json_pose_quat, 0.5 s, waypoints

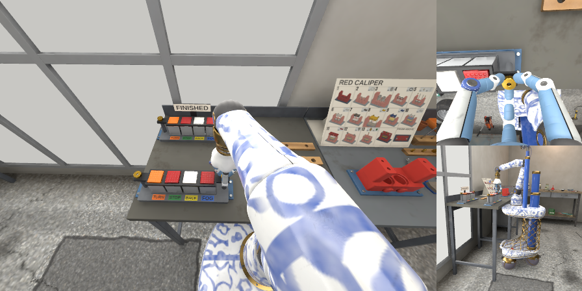R 274 129 973, 0 1 -100, -55 -84 0, 19, tips 0 -18 146, 15 8 146, -16 9 147. Base. Head 0 50. Camera 17 151 1439, 64 0 -77, 0 -100 0
{"arm": {"position": [0.274, 0.129, 0.973], "rotation": [0.002, -0.958, 0.286, 0.003], "gripper": 0.019, "thumb": [0.000, -0.018, 0.146], "index": [0.015, 0.008, 0.146], "middle": [-0.016, 0.009, 0.147]}, "base": [0.000, 0.000, 0.000], "head": [0.002, 0.874]}

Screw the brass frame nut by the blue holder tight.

{"arm": {"position": [0.274, 0.129, 0.975], "rotation": [0.002, -0.971, 0.239, 0.003], "gripper": 0.021, "thumb": [0.000, -0.019, 0.146], "index": [0.015, 0.008, 0.147]}}
